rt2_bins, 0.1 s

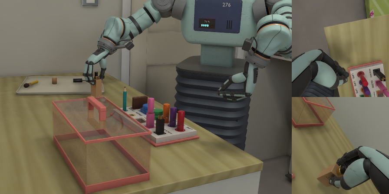R 505 -332 916, -1 0 -100, 87 -48 0, 20, tips 12 22 105, 20 54 106, 5 54 106. L 621 115 957, -9 -88 -47, -4 -47 88, 0, tips 10 -34 103, 18 -38 104, 3 -42 105. Base. Camera 1553 234 1195, -91 -33 -27, -35 94 4

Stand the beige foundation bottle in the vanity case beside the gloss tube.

0 135 146 128 129 128 124 240 128 128 128 128 128 128 128 128 128 128 128 128 128 128 128 255 128 128 128 128 128 128 128 128 128 128 128 128
